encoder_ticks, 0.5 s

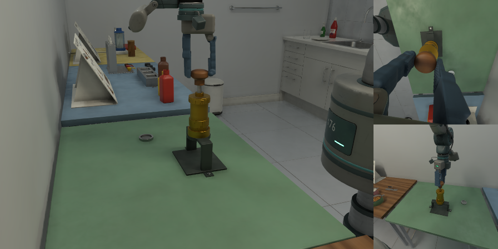R joints 5 30 103 1 47 91, 568 -49 263, -1 1 -100, 99 -12 -1, 44. Torso joints 244. Base. Camera 639 797 443, -7 -93 -36, -100 7 0
2110,2395,3217,2055,2584,3081,44,244,0,0,2048

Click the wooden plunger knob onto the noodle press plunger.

2111,2405,3222,2054,2565,3081,36,243,0,0,2048
